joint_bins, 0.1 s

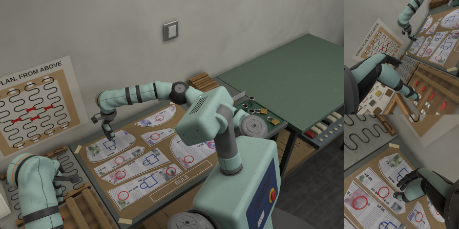R joints 122 29 -100 48 142 -95 89, 651 -32 910, -46 18 -87, 82 -27 -50, 15, tips 12 26 105, 18 53 106, 3 53 106. L joints 104 102 -45 100 154 -106 29, 466 330 1141, 0 0 -100, -77 64 0, 81, tips 13 10 103, 18 -89 104, 3 -90 105. Torso joints 130. Base. Camera -69 554 1800, 43 -63 -65, -84 -54 -3

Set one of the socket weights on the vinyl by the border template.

128 128 128 128 128 128 128 49 128 128 128 128 128 128 128 128 128 128 128 128 128 128 128 128 255 128 128 128 128 128 128 128 128 128 128 128 128 128
